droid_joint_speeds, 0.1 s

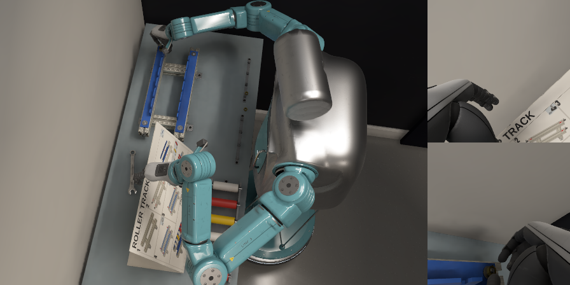R joints 43 50 -41 92 26 -78 66, 554 -404 882, 0 0 -100, 80 -60 0, 12, tips 17 28 107, 17 66 108, 7 44 74. L joints 71 49 -32 134 64 -115 59, 419 236 1142, 0 0 -100, -100 0 0, 96, tips 15 12 123, 21 -106 124, 4 -106 125. Torso joints 328. Base. Camera 262 657 2365, 2 -42 -91, -99 -14 4

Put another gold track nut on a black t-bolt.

[-0.15, 0.11, -0.01, 0.92, 0.03, -0.37, 0.10, 0.88, 0.000, 0.000, 0.000, 0.000, 0.000, 0.000, 0.000, 0.000, 0.000, 0.00, 0.00, 0.00, -0.01, 0.00, 0.00, -0.01, 0.00, 0.000, 0.000, 0.000, 0.000, 0.000, 0.000, 0.000, 0.000, 0.000, 0.000, 0.000, 0.000, 0.00]
